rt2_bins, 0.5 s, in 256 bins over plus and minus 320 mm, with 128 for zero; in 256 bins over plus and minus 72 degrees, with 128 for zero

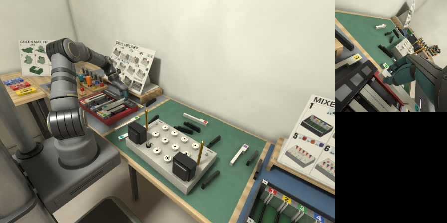R 432 195 111, 0 -1 -100, 7 -100 1, 14, tips 13 26 106, 18 53 107, 2 52 107. Base. Camera -87 -539 610, 65 51 -56, 64 -77 5

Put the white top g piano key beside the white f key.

0 128 128 124 128 128 128 255 128 128 128 128 128 128 128 128 128 128 128 128
